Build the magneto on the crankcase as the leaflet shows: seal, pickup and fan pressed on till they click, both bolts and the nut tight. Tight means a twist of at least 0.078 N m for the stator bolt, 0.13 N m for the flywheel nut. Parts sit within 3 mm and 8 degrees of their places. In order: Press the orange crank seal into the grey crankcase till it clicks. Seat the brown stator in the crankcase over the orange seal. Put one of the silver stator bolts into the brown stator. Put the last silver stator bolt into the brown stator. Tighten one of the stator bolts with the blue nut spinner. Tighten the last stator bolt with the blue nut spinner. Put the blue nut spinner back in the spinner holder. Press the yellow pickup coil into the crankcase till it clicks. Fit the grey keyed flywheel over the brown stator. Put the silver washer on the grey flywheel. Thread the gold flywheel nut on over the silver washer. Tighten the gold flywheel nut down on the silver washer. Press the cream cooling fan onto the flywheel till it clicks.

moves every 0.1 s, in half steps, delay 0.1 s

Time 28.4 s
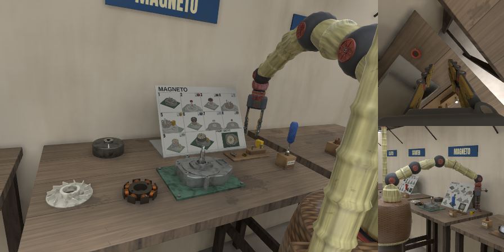C517 R588583530500600500596500472041e594470433

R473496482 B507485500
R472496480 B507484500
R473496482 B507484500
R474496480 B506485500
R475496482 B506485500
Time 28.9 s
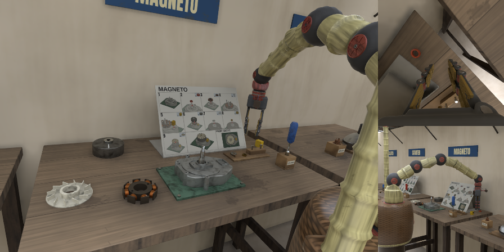C517 R588584530500600500596500472041e598466435

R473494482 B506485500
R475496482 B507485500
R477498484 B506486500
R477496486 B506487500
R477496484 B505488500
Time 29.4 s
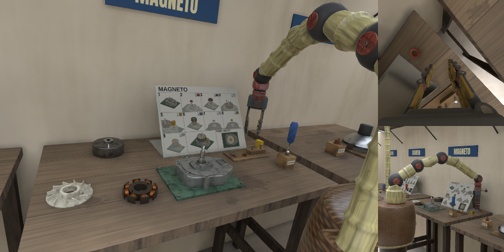C517 R589584530500600500596500472041e601464437

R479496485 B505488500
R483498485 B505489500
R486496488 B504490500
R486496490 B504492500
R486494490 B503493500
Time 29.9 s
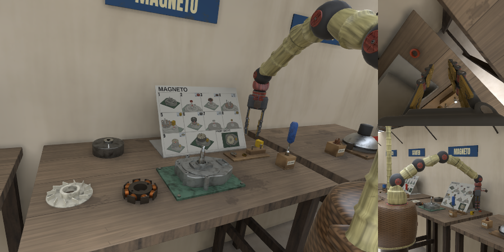C517 R589584530500600500596500472041e604462438

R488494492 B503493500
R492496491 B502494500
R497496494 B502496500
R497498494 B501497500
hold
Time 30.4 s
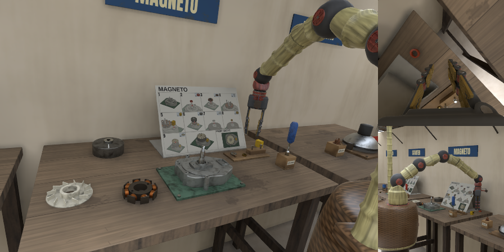C517 R589583530500600500596500472041e605461439

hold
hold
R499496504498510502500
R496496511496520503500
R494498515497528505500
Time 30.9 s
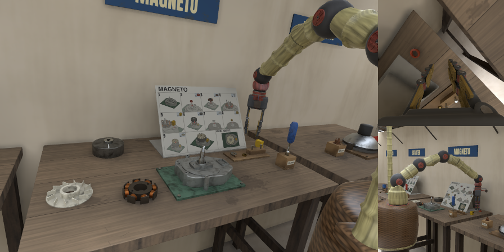C517 R588583530499600499595500469041e606462440

R493496517497534505500
R493496517495536505500
R491494520495536505500
R487496520495536505500
R483496519495536505500
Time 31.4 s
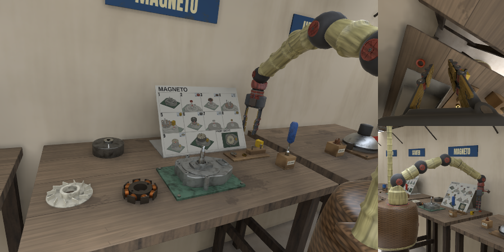C517 R586583536494600495579501439041e606471445

R477498518495536505500
R469496520495536505500
R461498519495534505500
R456498518495534507500
R462498515497528507500
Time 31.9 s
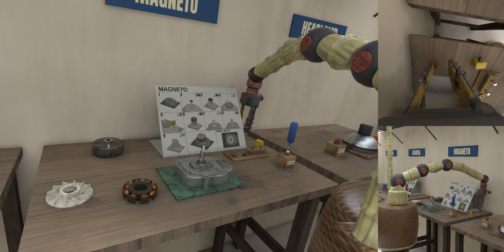C517 R576584543488599492554500416041e603483449

R473498509499520504500
R486496502
R497496496
hold
hold
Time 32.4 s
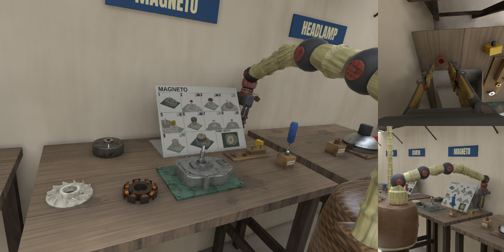C517 R571584545485599492544500410041e602487449

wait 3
R503496495
hold
hold
R504512497
R504526497500502502500
R503530495
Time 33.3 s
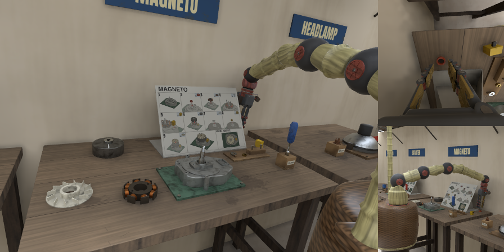C517 R571585545485599493544500410041e602488450

R504520497
R503516495500500500500
R503512495500500500484
R501506496
R503502495
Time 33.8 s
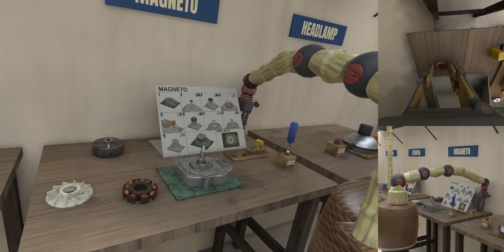C517 R572592545484598492543500410041e602493451

hold
hold
hold
R501496494
hold
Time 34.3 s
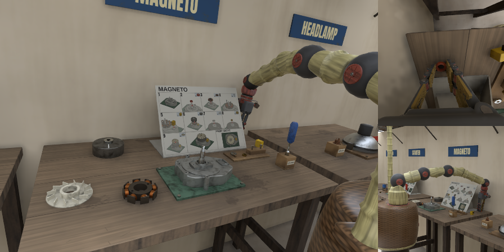C517 R572593545484598492543500410030e602493451

hold
hold
R510468488
R521442478
R538422463
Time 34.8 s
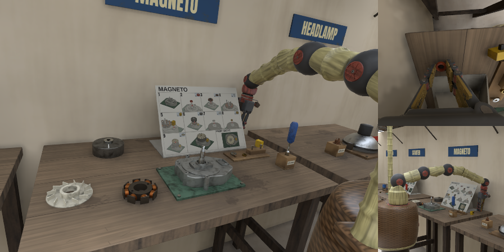C517 R573587544484598493543500410029e603484449

R553430442500498500500
R555432428500494500500
R549434420498490498500
R544438415498486498500
R542440412498484498500
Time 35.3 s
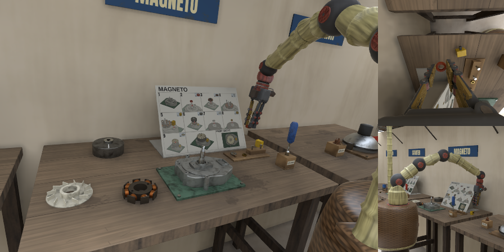C517 R586570524485599493549501413029e610454435

R533442407498482498500
R518444404498480500500
R497452399498474498500
R476460399498470498500
R456470400498468498500
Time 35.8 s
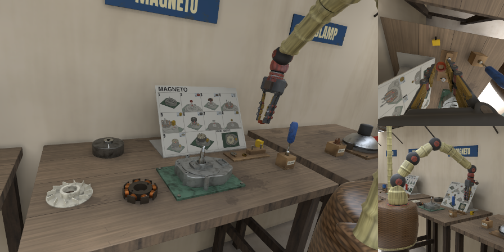C517 R588557498487599490566501425029e611432416

R443478406498466498500
R436484410498466498500
R432486412496466501500
R430486413496466503500
R430486413498466502500
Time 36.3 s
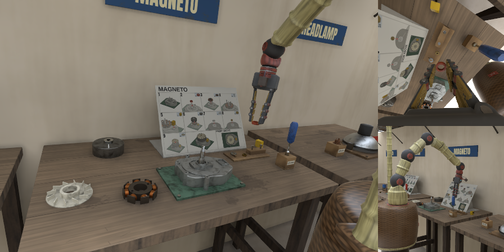C517 R571553474492599486586500449029e604423402

R427488415498466500500
R425490418498466500500
R421494420498466500500
R419496421498468502500
R418498423498468502500
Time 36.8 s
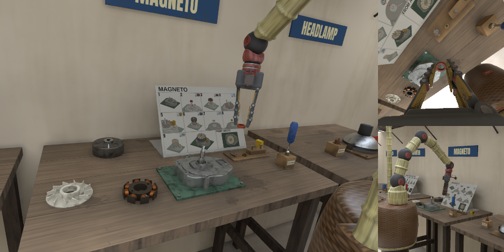C517 R550552452497599484598499478029e595419391

R418500425498468502500
R416502425498468500500
R416502427498468500500
R419506431498470502500
R426514438498474502500
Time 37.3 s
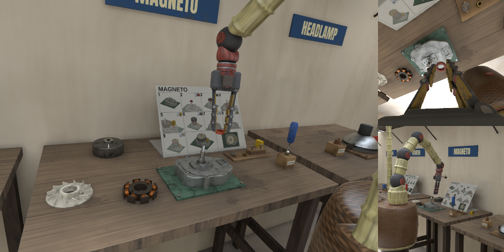C517 R527554432502598483600499508029e584420384

R450526458498482502500
R476534478498490502500
R493526493
hold
hold
